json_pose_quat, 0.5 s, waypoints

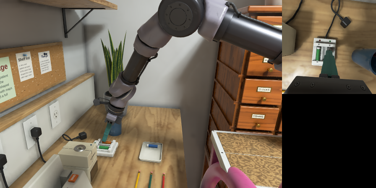R 462 595 49, 0 34 -94, 100 1 0, 0. Camera -270 333 508, 94 14 -32, 15 -99 1
{"arm": {"position": [0.462, 0.595, 0.049], "rotation": [0.122, -0.694, -0.698, -0.123], "gripper": 0.000}}

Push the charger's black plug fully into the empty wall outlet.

{"arm": {"position": [0.446, 0.620, 0.156], "rotation": [0.123, -0.695, -0.698, -0.123], "gripper": 0.040}}
